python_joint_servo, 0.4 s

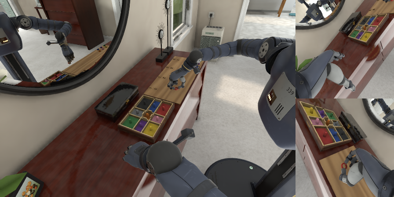R joints 9 70 -16 122 55 -61 25, 468 -331 836, 0 1 -100, 97 23 0, 9, tips 18 30 107, 18 63 109, 6 45 65, -10 41 58, -22 41 52. L joints 101 63 -101 109 -90 51 -173, 538 225 951, 0 0 -100, -77 64 0, 96, tips 15 12 123, 21 -106 124, 4 -106 125, -13 -107 122, -28 -104 102. Torso joints 627. Base. Camera 442 475 1461, 19 -73 -65, -98 -18 -9
right.servo_j([0.149, 1.221, -0.281, 2.122, 0.959, -1.056, 0.441])
right.gripper.move(0.009)
right.move_thumb(0.018, 0.030, 0.107)
right.move_index(0.018, 0.063, 0.109)
right.move_middle(0.006, 0.045, 0.065)
right.move_ring(-0.010, 0.041, 0.058)
right.move_little(-0.022, 0.041, 0.052)
left.servo_j([1.765, 1.097, -1.755, 1.898, -1.571, 0.891, -3.015])
left.gripper.move(0.096)
left.move_thumb(0.015, 0.012, 0.123)
left.move_index(0.021, -0.106, 0.124)
left.move_middle(0.004, -0.106, 0.125)
left.move_ring(-0.013, -0.107, 0.122)
left.move_little(-0.028, -0.104, 0.102)
torso.move(0.627)
base.move(0.000, 0.000, 0.000)

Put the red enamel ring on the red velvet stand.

right.servo_j([0.454, 0.971, -0.493, 2.023, 1.008, -1.189, 0.142])
right.gripper.move(0.000)
right.move_thumb(0.017, 0.033, 0.105)
right.move_index(0.019, 0.057, 0.106)
right.move_little(-0.021, 0.040, 0.053)
left.servo_j([1.764, 1.097, -1.755, 1.897, -1.569, 0.890, -3.017])
